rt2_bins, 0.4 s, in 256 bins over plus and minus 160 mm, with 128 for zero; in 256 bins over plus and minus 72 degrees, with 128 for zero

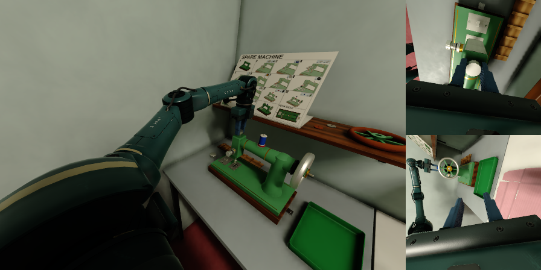R 502 -363 1031, 26 90 -35, 40 -44 -81, 39. L 583 384 1066, -2 -1 -100, 100 0 -2, 27. Base. Head 50 29. Camera 88 69 1357, 57 67 -48, 76 -65 0

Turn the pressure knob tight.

0 128 128 128 128 128 128 164 128 129 128 127 127 82 207 128 128 128 128 128
